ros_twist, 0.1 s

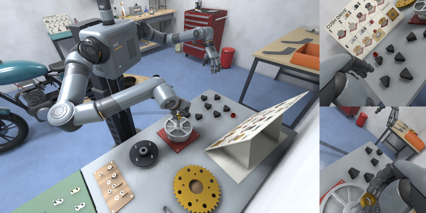R 500 -135 155, -1 4 -100, 26 96 4, 20, tips 17 28 123, 25 66 125, 6 63 124, -14 43 56. L 520 345 185, 0 0 -100, -76 65 0, 96, tips 17 13 122, 29 -106 123, 6 -107 125, -18 -107 121. Base. Camera 688 -622 668, -39 65 -66, 88 47 -6

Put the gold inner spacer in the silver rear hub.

right_twist: {linear: {x: 0.003, y: 0.001, z: -0.061}, angular: {x: 0.00, y: 0.00, z: 0.00}}
right_gripper: {position: 0.005}
right_thumb: {thumb_x: 0.000, thumb_y: 0.000, thumb_z: 0.000}
right_index: {index_x: 0.000, index_y: 0.000, index_z: 0.000}
right_middle: {middle_x: 0.000, middle_y: 0.000, middle_z: 0.000}
right_ring: {ring_x: 0.000, ring_y: 0.000, ring_z: 0.000}
left_twist: {linear: {x: 0.000, y: 0.000, z: 0.000}, angular: {x: 0.00, y: 0.00, z: 0.00}}
left_gripper: {position: 0.096}
left_thumb: {thumb_x: 0.000, thumb_y: 0.000, thumb_z: 0.000}
left_index: {index_x: 0.000, index_y: 0.000, index_z: 0.000}
left_middle: {middle_x: 0.000, middle_y: 0.000, middle_z: 0.000}
left_ring: {ring_x: 0.000, ring_y: 0.000, ring_z: 0.000}
cmd_vel: {linear: {x: 0.000, y: 0.000}, angular: {z: 0.00}}
